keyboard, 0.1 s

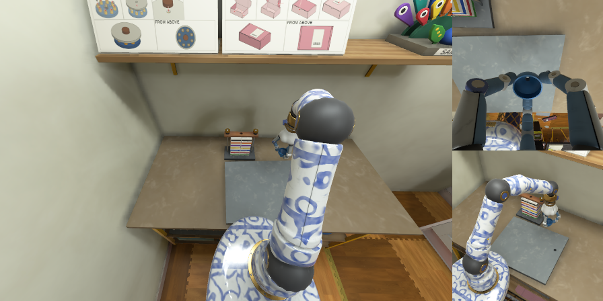R 292 582 505, 1 100 0, 87 -1 -49, 42, tips 0 -29 146, 25 14 146, -26 15 146. Base. Camera 776, 0 75 66, 100 0 0

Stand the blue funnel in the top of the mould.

> a15 r15 w11 x15
